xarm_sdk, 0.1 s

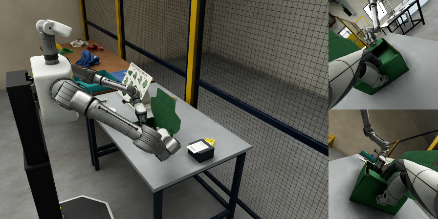R 577 -89 74, 6 62 -78, 8 78 63, 57, tips 13 14 134, 26 88 135, 7 88 135, -11 43 72. L 570 161 47, 3 -20 -98, -4 98 -21, 4, tips 17 -43 133, 24 -64 134, 7 -63 136, -11 -47 61. Base. Camera -28 -1387 1063, 39 79 -48, 90 -44 2
right.set_servo_cartesian([576.6, -89.0, 73.6, 141.3, -0.3, 174.1])
right.set_gripper_position(469)
right.move_thumb(12.7, 14.4, 133.7)
right.move_index(25.7, 87.7, 135.4)
right.move_middle(6.6, 87.9, 134.8)
right.move_ring(-11.0, 43.3, 71.5)
left.set_servo_cartesian([570.1, 161.0, 47.0, -168.1, 1.2, -177.4])
left.set_gripper_position(32)
left.move_thumb(17.4, -43.1, 133.2)
left.move_index(24.2, -64.0, 133.6)
left.move_middle(7.2, -62.6, 135.6)
left.move_ring(-11.4, -47.4, 61.3)
base.move(0.0, 0.0, 0.0)

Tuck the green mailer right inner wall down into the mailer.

right.set_servo_cartesian([577.7, -89.5, 72.7, 141.4, -0.3, 174.1])
right.set_gripper_position(457)
right.move_thumb(12.5, 14.5, 133.7)
right.move_index(25.7, 86.7, 135.4)
right.move_middle(7.6, 85.9, 134.8)
right.move_ring(-11.0, 43.3, 71.3)
left.set_servo_cartesian([567.9, 160.9, 40.2, -167.6, 0.2, -177.0])
left.set_gripper_position(0)
left.move_thumb(18.4, -71.1, 120.2)
left.move_index(23.1, -55.1, 130.2)
left.move_middle(5.6, -48.2, 128.0)
left.move_ring(-11.3, -46.6, 60.8)
base.move(-0.1, 0.0, 0.0)
